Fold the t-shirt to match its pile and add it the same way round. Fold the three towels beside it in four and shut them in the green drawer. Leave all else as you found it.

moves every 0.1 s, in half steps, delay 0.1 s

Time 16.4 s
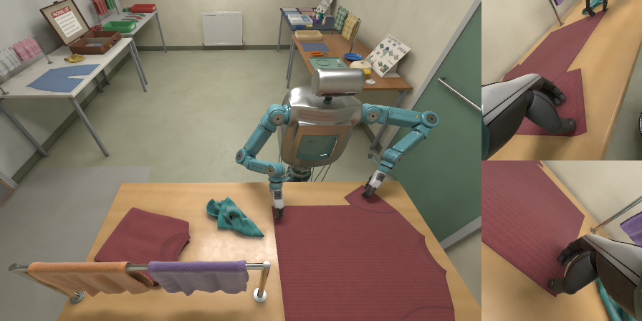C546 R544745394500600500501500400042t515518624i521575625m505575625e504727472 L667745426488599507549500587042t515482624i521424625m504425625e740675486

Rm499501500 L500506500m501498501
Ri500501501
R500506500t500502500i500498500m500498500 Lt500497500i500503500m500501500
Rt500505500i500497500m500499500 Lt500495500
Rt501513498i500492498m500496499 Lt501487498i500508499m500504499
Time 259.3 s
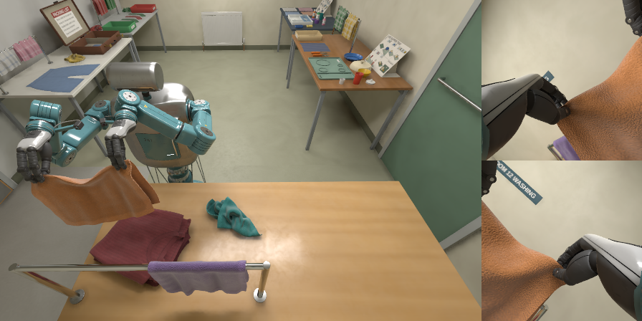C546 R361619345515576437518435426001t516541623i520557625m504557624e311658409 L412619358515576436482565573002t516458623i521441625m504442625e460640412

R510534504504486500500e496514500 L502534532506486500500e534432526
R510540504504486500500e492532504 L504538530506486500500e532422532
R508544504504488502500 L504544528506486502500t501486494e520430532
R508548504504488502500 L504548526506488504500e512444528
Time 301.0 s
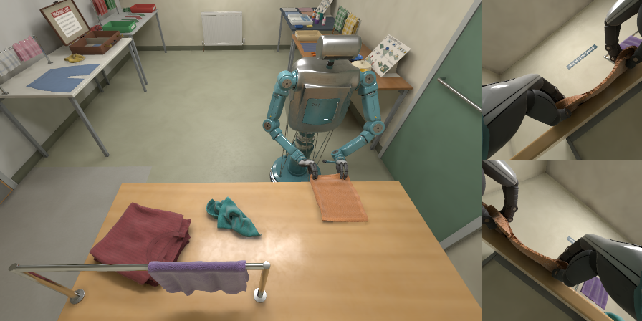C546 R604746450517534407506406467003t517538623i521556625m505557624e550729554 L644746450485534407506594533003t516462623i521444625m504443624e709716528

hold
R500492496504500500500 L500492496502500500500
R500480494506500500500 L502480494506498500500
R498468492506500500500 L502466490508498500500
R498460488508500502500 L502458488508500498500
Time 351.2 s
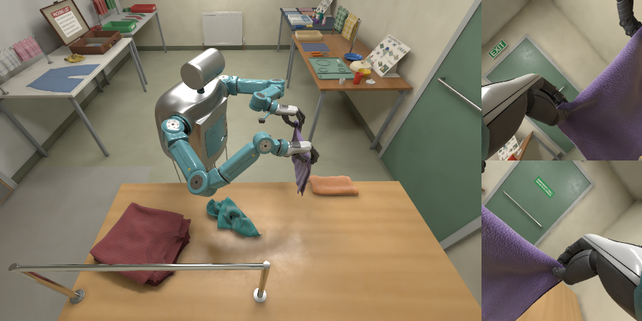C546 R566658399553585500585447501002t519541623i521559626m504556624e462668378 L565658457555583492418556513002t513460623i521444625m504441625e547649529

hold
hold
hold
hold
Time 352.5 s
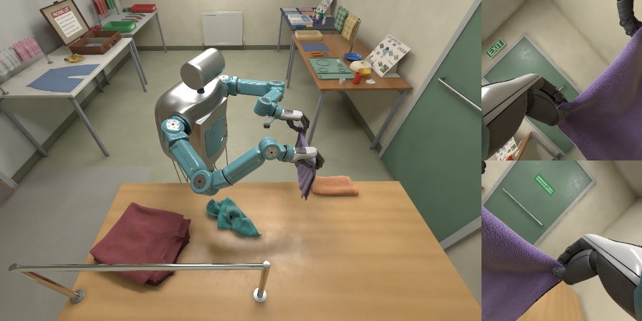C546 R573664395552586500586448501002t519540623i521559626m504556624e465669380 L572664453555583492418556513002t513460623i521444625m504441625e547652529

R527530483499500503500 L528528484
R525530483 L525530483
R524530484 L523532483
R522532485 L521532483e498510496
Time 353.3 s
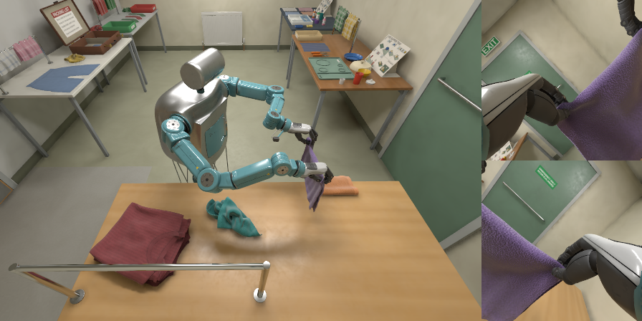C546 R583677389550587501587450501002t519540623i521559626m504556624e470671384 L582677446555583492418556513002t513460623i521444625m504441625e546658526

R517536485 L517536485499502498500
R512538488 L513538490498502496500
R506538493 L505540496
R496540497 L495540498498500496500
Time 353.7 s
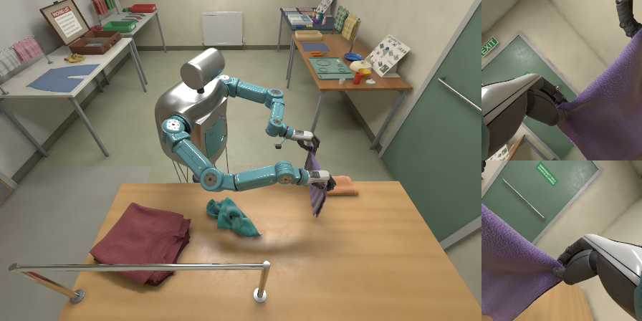C546 R586685386550587501587450501002t519540623i521559626m504556624e472674387 L586685443557582491419558513002t513460623i521444625m504441625e545663525

R487540500 L487538500499500494500e497518499
R478536500 L478538500499502494500e497516499
R475530499 L473532499
R471526500 L470528501498500496500m500506498
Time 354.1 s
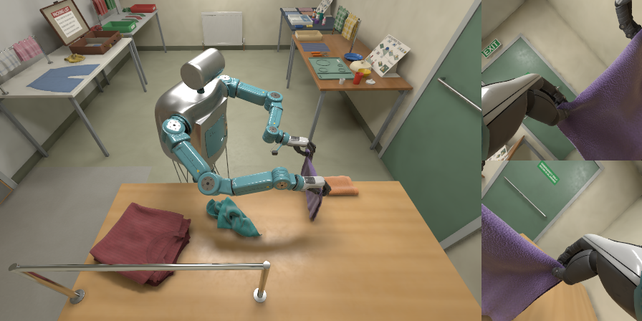C546 R583694385550587500587450501002t519540623i521559626m504556624e469679386 L582694443560579490422561514002t513460623i521444625m504441625e544667525

R465526501 L465526501500500496500
R462526500 L462524498500502496500
R462524498 L460524499
R462524498 L462526500501500497500
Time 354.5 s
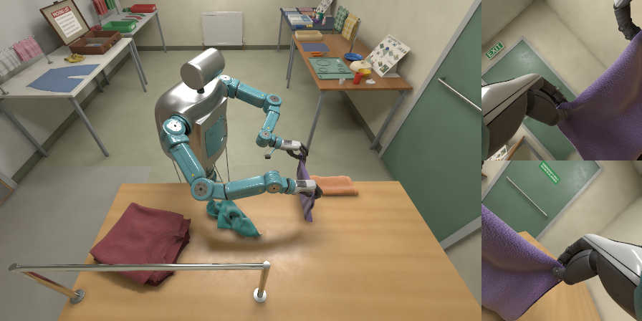C546 R575700386550587500587450501002t519540623i521559626m504556624e459685382 L574700443562578488424563514002t513460623i521444625m504442625e543672523

R462524500e461512483 L464526499500500496500
R467528500 L466528498e493514490
R469530499500500500500 L467528500499502498500e494512492
R469530499 L470530501499502498500
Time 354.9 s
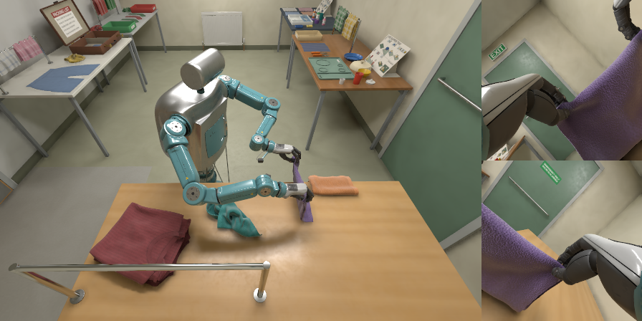C546 R567706385550587500587450501002t519540623i521559626m504556624e451688379 L566706443564576488425565514002t513460623i521444625m504442625e541676521

R469528499 L470532501
R470530501 L469532499501502497500
R471532499 L469532499501502497500
R471532499499500498500 L471530499498502496500
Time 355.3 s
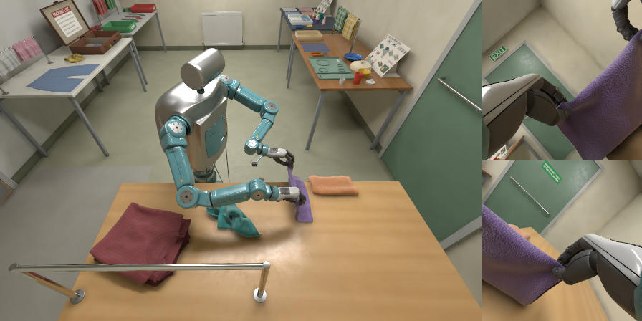C546 R561711385550586500586450501002t519540623i521559626m504556624e446691378 L560712443565575487427566515002t513460623i521444625m504442625e539680520

R471532500 L471532500
R471532500 L471532500499502498500
R471532499502500499500 L471532500501502497500e486516489
R471532499 L471532500e486514489
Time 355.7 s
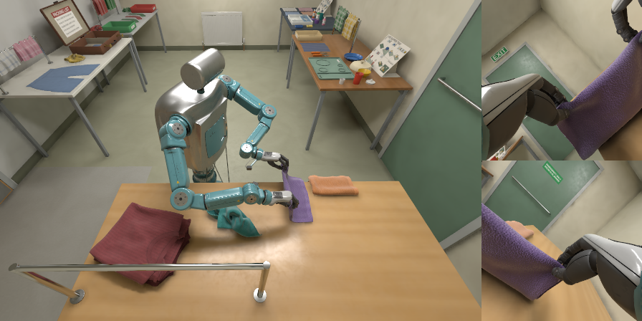C546 R555718385551586500586449501002t519540623i521559626m504556624e439694378 L554719443566574485428568516002t513460623i521444625m504442625e536685518

R471532500 L469532499499502498500
R471534500 L471534500
R471534500499500498500 L473534499500502500500
R471534500 L473534499500502500500
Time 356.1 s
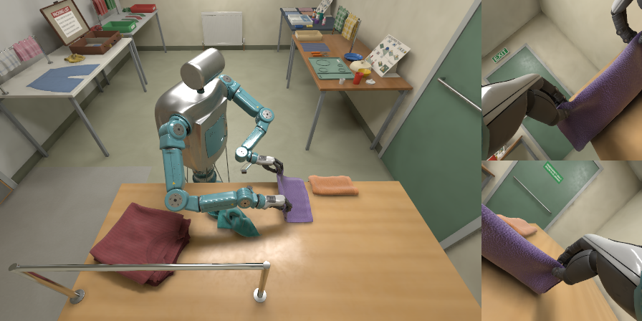C546 R549725385552586500586448500002t519540623i521559626m504556624e432696378 L548726443567573485429569516002t513460623i521444625m504442625e533689516

R473534499 L471534500e477538502
R473532499 L471532500499502498500e472546507
R471532500 L471532500e470544507
R471532499499500498500 L471532500e470542507
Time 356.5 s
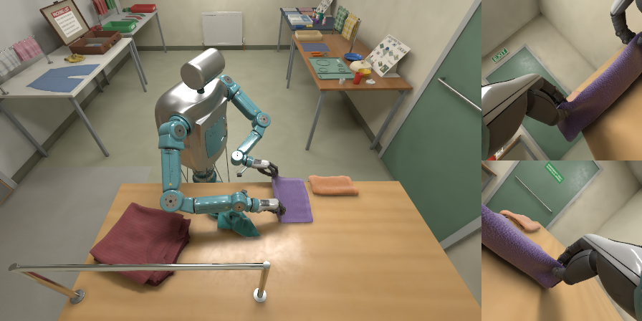C546 R542733385552585500585448501002t519540623i521559626m504556624e424699379 L541734443567572483430569517002t513460623i521444625m504442625e526698517

R469532499 L471530499500502500500e469540508
R469530499 L469528499500504500500i499512495e467538509
R469526499 L468528502e467536509
R470524501 L470526501499502498500e466534507
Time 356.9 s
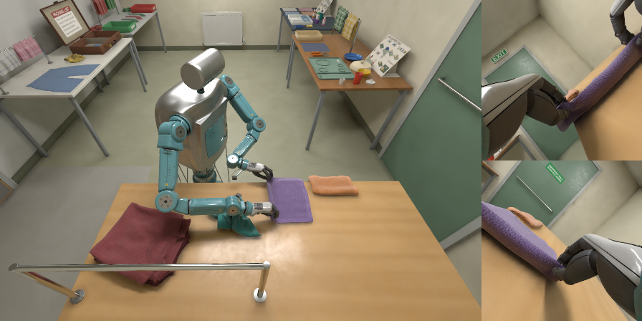C546 R536739385553585500585447501002t519541623i521559626m504556624e420700380 L535739443567572482430569518002t513460623i521444625m504442625e521705518

R471522500 L473522499e468530507
R478516500 L478516500500502500500e472524507
R484512499 L482510500e480518505
R491506500 L491506500
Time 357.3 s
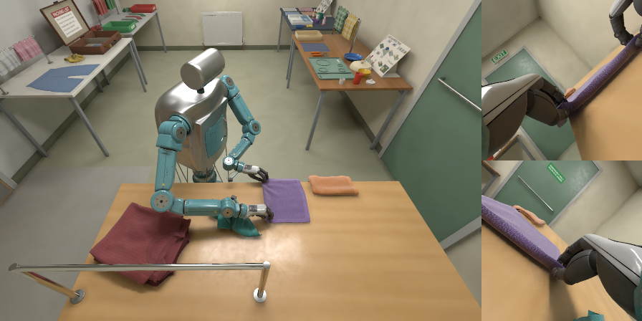C546 R530743385553585500585447501002t519540623i521559626m504556624e414701381 L530743443567572482431569519002t513460623i521444625m504442625e514711520

hold
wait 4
R500502500 L499500498
hold
hold
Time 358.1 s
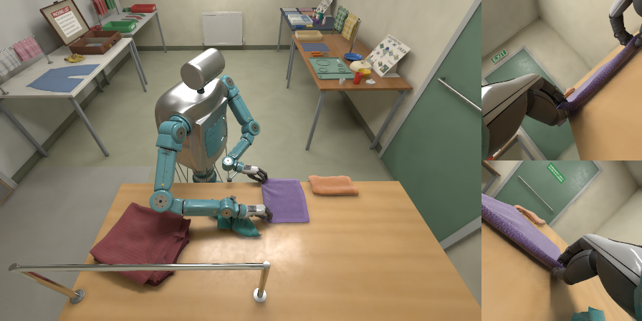C546 R530744385553585500585447501002t519540623i521559626m504556624e413701381 L529744443567572481431569519002t513460623i521444625m504442625e513712520

hold
R499500498 L500498500
R499498498502500499500t498512495i500488495m500496498 Lt504488496i499509496m501505498e494506505
R497498499t497502499i500495498m500501500 L498496501t503498499i499502499m500500499
R496496500t497495501i500499500m500504501 L495494503t502505501i500497500m500498500e489510510
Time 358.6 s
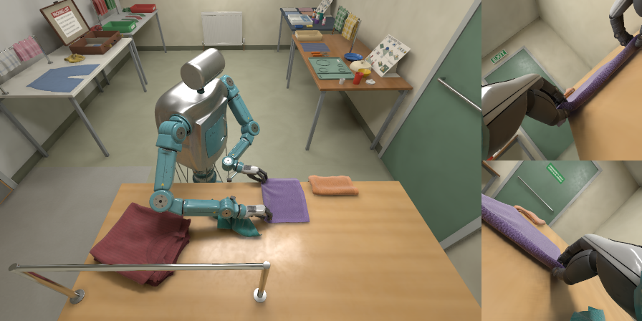C546 R529744385553585501585447500002t519540623i521559626m504556624e413701381 L529744442567572481430569519002t513460623i521444625m504442625e512713520

R494494501500498500500t496488501i500507500m500510501 L494492501t502513502i500490500m500492500e489510510
R491494500t496492501i500503500m500505500 L491492500500502500500t502509502i500495501m500496501e490510507
R489494501t498489500i500507499m500507500 L488490499t501511501i500491500m500493500e492508506
R487492500t500498500i500501500m500501500 L487490500500504500500t500503500i500498500m500499500e490510507
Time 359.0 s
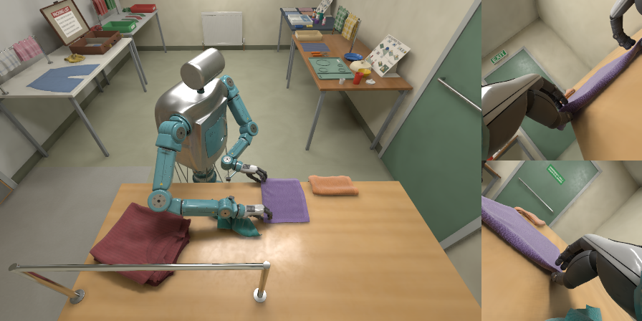C546 R528743385553585501585447501017t515531624i521563626m504563625e412699380 L527742443567572481431569520019t515470625i521436626m504436625e510715522

R478488500500502500500t500494500i500506500m500506500 L479490501500504500500t500506500i500493500m500494500e483514510
R471484500500504500500t501498500i500503500m500502500 L470488503500506500500t500501500i500499500m500498500e477518513
R468480502500504500500t500493500i500508500m500507500 L464484504500508500500t500506500i500494500m500493500e476518514
R470476503500506500500t500498500i500502500m500502500 L469480504500508500500t500502500i500499500m500498500e476516516
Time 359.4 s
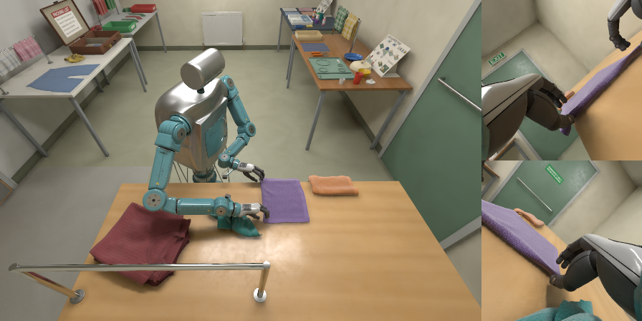C546 R523740385553585500585447499027t515526624i521568625m504568625e407698381 L522739443566572478431569522029t515475625i521431625m504431625e507718524

R483470506500506500500t500494500i500506500m500506500 L483478501501506502500t500507500i500493500m500494500e485512511
R495464509500506500500t500498500i500501500m500502500 L498474501502504504500t500502500i500498500m500499500e494506507
R502458510500506500500t500494500i500506500m500506500 L509470500502502504500t500506500i500494500m500494500e494506507
R504454509500506500500t500498500i500502500m500502500 L511466499502502504500t500502500i500499500m500498500e491506509
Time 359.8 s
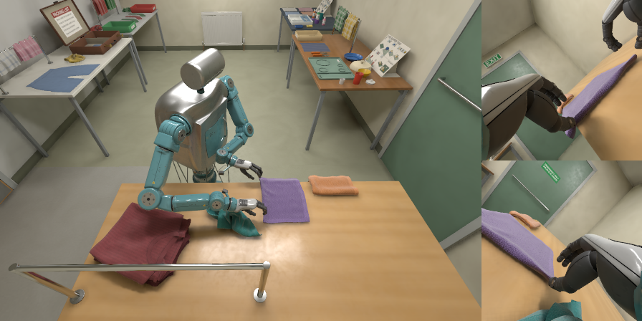C546 R520733386553585498585447496037t515521624i521573625m504573625e402699382 L519734443563574477431567526038t515480625i521426625m504427625e504720527

R503456512500506500500t500495500i500505500m500505500 L511468499503502505500t500505500i500496500m500496500
R503462512500506500500t500498500i500502500m500502500 L512470501503502505500t500502500i500499500m500499500
R503472512499506498500t500496500i500503500m500503500 L514474502501504502500t500503500i500497500m500497500
R503478512500504496500 L515478504500506500500
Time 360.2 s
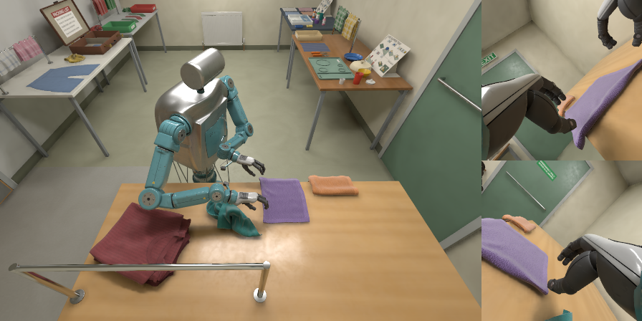C546 R520724388553585495584447492045t515517624i521577625m504577625e402700383 L521727443560576477429565528046t515484625i521423625m504423625e504721527

R502482513499504494500m500502500 L517480507499506498500t500502500
R502484513499506494500t501498500i500502500 L519482511498504496500i500498500m500499500
R500486513499506494500i500501500 L519482513498504496500m500499500
R500484513497506495500i500501500m500501500 L523482516498506496500t500501500m500499500
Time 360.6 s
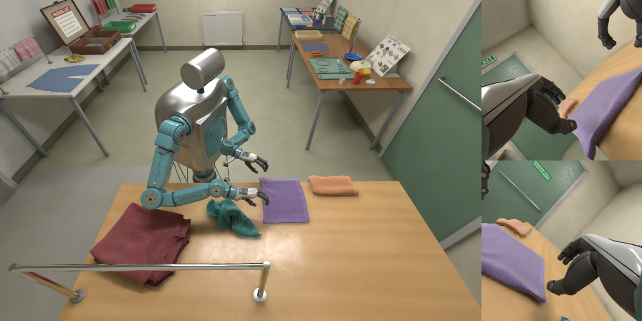C546 R521720391556582493582443489050t515514624i521579625m504579625e403704387 L525723445560575474431566530050t515485625i521421625m504421625e507720530

R500486513497506495500t500499500i500501500 L525482519t500501500
R501486515499506494500m500501500 L526484523499504498500t500502500i500499500m500499500
R501488515500506496500 L528484526499506498500e531488536
R501488515500506496500t500499500i500501500m500501500 L532486529498506496500m500499500e532486540
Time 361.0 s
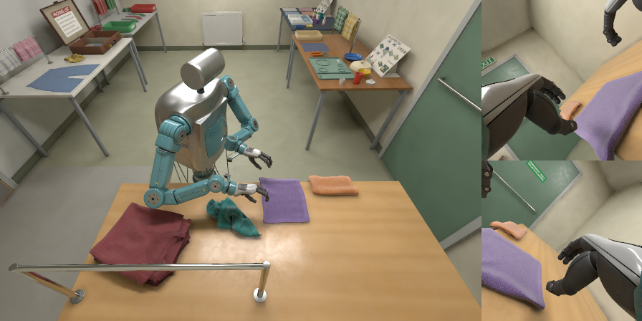C546 R521716394559580489578440485052t515513624i521580625m504580625e403710392 L531719450561574470434567533052t515487625i521420625m504420625e514718538

R501490515499506494500 L534486530496504497500m500499500
R499492516499506494500t500499500i500501500m500501500 L535488532496504497500t500501500i500499500m500499500
R499494516497506495500t500499500i500501500m500501500 L534490535499506498500m500499500
R500496518497506495500t500499500i500501500m500501500 L537492536499506498500i500499500m500499500
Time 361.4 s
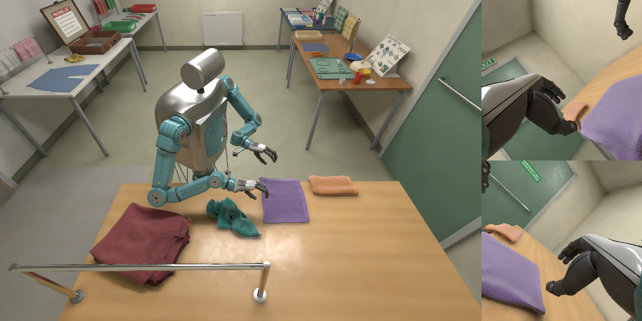C546 R521714397562577486575436483053t515513624i521581625m504581625e404714397 L538716456561572467436569534054t515488625i521419625m504419625e518716546

R499496516500504496500t500499500 L537492536499504498500e525478552
R500496513500504496500 L533494533499504498500e523476549
R501498511498504496500 L528496526499504498500
R500500509 L521498521
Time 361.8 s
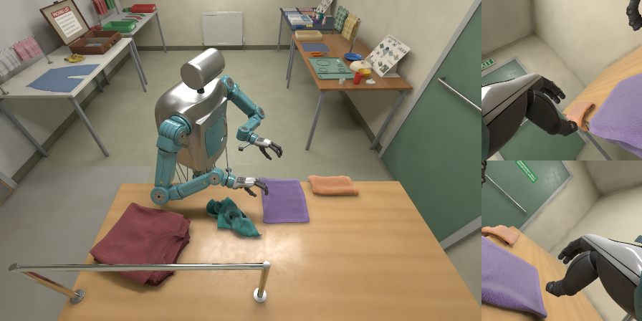C546 R521713401564575483572433480055t515512624i521582625m504582625e404719404 L546715464560571464439570536055t515488625i521419625m504418625e524710559

R498500505499502498500 L510498511
hold
R500500500
hold
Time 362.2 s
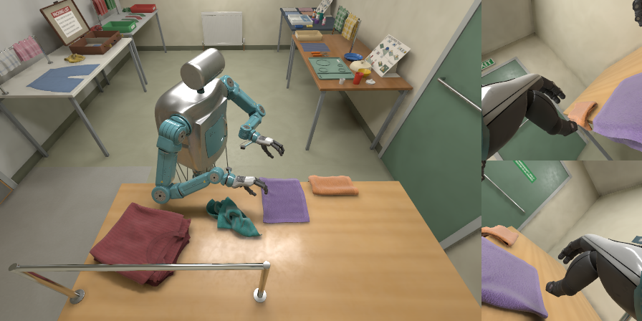C546 R521713401565574482571433480055t515512624i521582625m504582625e404719406 L547714465560571464439570536055t515488625i521419625m504418625e524710561

L500502500 B500501499
B496507493
B489518481
L499498503499500498500 B481531469
R498498505500500500500 B476541459
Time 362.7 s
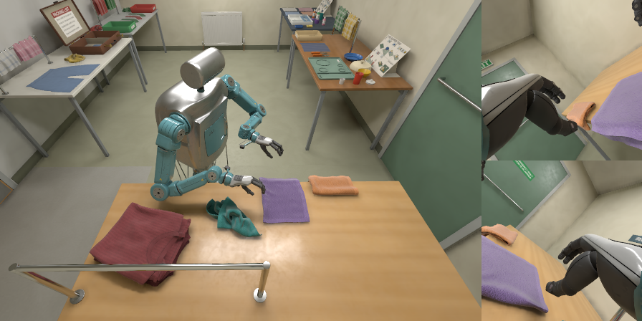C546 R514714405564574479570433476055t515512624i521582625m504582625e398719416 L544715467559571461441571539055t515488625i521419625m504418625e527710565

B473547453
B472549451
B473547453
B476542458
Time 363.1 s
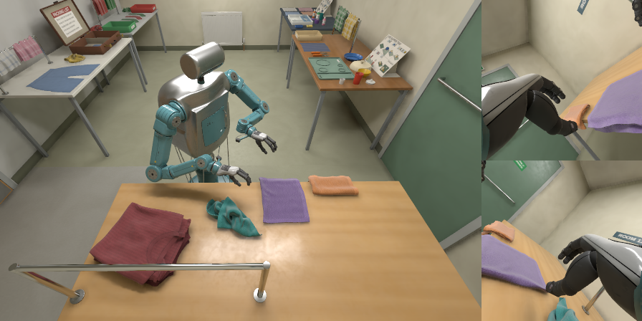C546 R500713417560574471566433467055t515512624i521582625m504582625e388719439 L537715475553571454447571547055t515488625i521419625m504418625e532710572

B481533467
B488520479
B495507491
R500502494 B497502494
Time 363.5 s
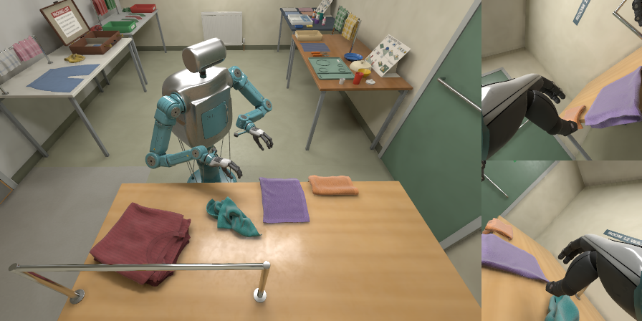C546 R491713426557574465563433461055t515512624i521582625m504582625e380719461 L534714481549570449451571551055t515488625i521419625m504418625e537710579

B494503486
B487507474
B481512463
B477515454
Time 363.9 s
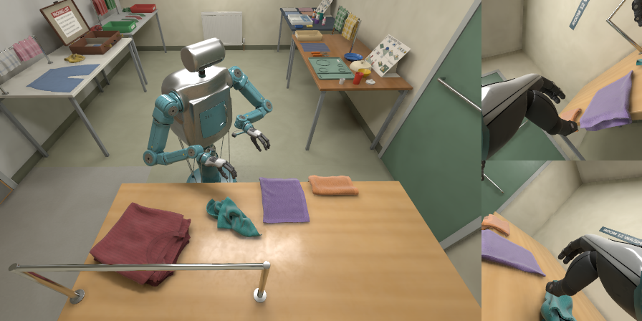C546 R480714427555574461560433457055t515512624i521582625m504582625e372719471 L526715478545571445455571555055t515488625i521419625m504418625e537710576

B473518445
B470520438
B467522432
B465524428
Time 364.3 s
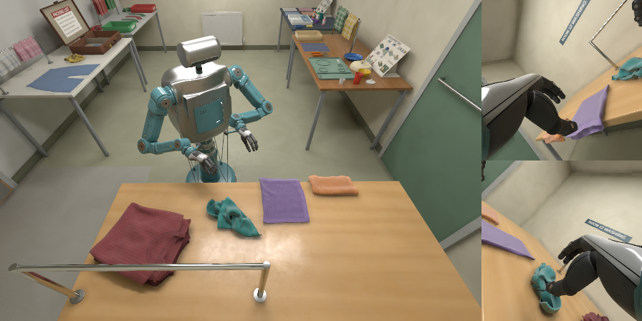C546 R453714436547574452551433446055t515512624i521582625m504582625e355719499 L508715477534571438466571562055t515488625i521419625m504418625e537710571

B463525425
B463525423
B464525423
B465525425
